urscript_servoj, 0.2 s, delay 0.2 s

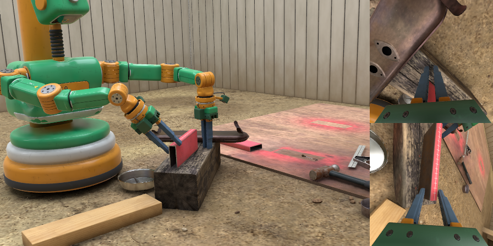R joints 77 -12 -69 42 -99 57 -87, 473 167 187, 22 63 -75, 67 46 58, 35. L joints 80 65 -83 71 86 -87 -84, 384 376 131, -1 1 -100, 100 0 -1, 11. Torso joints 32. Camera 1535 -559 537, -79 58 -21, 60 80 -5
servoj([1.3429, -0.2032, -1.2075, 0.7263, -1.7362, 0.9895, -1.5176]) # right
rq_move(144) # right
servoj([1.3997, 1.1294, -1.4471, 1.2321, 1.4964, -1.5236, -1.4696]) # left
rq_move(219) # left
set_torso([0.032])

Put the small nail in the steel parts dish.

servoj([1.3403, -0.2024, -1.2086, 0.7283, -1.7387, 0.9840, -1.5184]) # right
rq_move(152) # right
servoj([1.3978, 1.1300, -1.4470, 1.2368, 1.4972, -1.5223, -1.4659]) # left
rq_move(244) # left
